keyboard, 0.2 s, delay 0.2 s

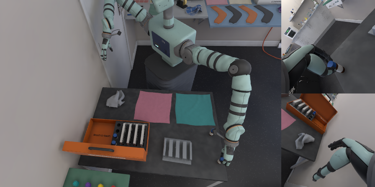R -287 736 893, 0 100 0, -42 0 -91, 81, tips 13 -10 103, 18 89 104, 3 90 105. L 367 944 226, -1 100 -4, 15 4 99, 15, tips 13 -24 104, 18 -52 105, 4 -51 105. Base. Camera 1010, -6 80 59, 100 8 0

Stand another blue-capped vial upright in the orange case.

L> r6 x15
